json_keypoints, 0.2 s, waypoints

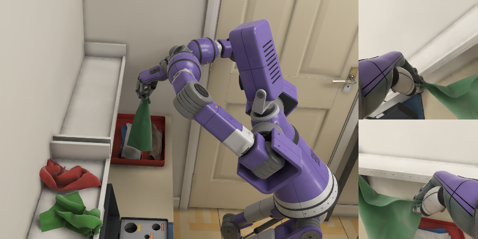R 581 -196 319, 6 52 -85, 99 8 13, 0, tips 14 39 125, 24 48 125, 5 50 127, -10 43 56. L 549 -57 402, 14 15 -98, -94 -29 -18, 0, tips 15 -41 125, 25 -49 125, 6 -49 126, -10 -43 56. Base. Camera 242 1267 1305, 10 -80 -59, -98 -19 9
{"right": {"points": [573.9, -258.2, 421.5, 571.6, -196.5, 318.2, 591.4, -194.8, 320.7], "thumb": [14.0, 39.1, 125.2], "index": [24.0, 48.4, 125.2], "middle": [5.0, 49.7, 127.1], "ring": [-10.4, 43.2, 55.6]}, "left": {"points": [532.4, -75.3, 519.7, 539.5, -59.7, 400.5, 558.4, -53.9, 404.0], "thumb": [14.5, -41.4, 124.7], "index": [24.9, -48.8, 125.3], "middle": [6.4, -48.9, 125.9], "ring": [-10.0, -42.9, 55.5]}, "base": [0.0, 0.0, 0.000]}

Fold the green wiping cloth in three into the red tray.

{"right": {"points": [573.9, -273.4, 440.5, 576.8, -229.9, 328.3, 596.6, -228.5, 331.2], "thumb": [16.8, 60.8, 116.9], "index": [20.5, 39.7, 121.6], "middle": [5.0, 37.6, 120.5]}, "left": {"points": [533.4, -89.9, 506.0, 543.0, -82.6, 386.2, 562.1, -77.9, 389.7], "thumb": [16.6, -61.1, 116.8], "index": [21.1, -39.5, 121.8], "middle": [5.4, -40.2, 121.3], "ring": [-9.9, -42.0, 56.1]}, "base": [-0.1, 0.2, 0.000]}
